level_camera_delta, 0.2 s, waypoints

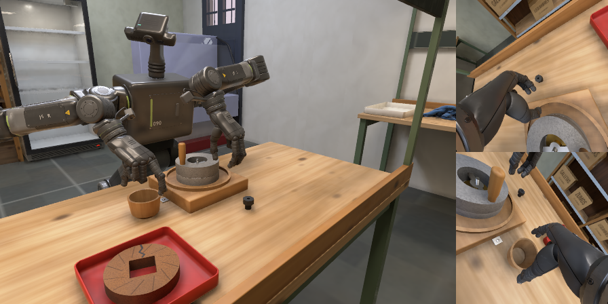R -220 313 665, 0 100 0, 95 0 -32, 96, tips 15 -11 123, 24 105 125, 6 106 126, -10 41 66, -21 39 60. L -9 267 749, -14 99 10, -84 -17 51, 40, tips 15 -20 124, 24 -74 125, 6 -75 125, -10 -40 66, -21 -39 59. Base. Camera 394, 0 31 95, 100 -1 0

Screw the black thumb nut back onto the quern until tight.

R500500500t500500500i500500500m500500500r500500500l500500500 L527516480497482493501t500501500i500499500m501500500r500499500l501500500 B500500500
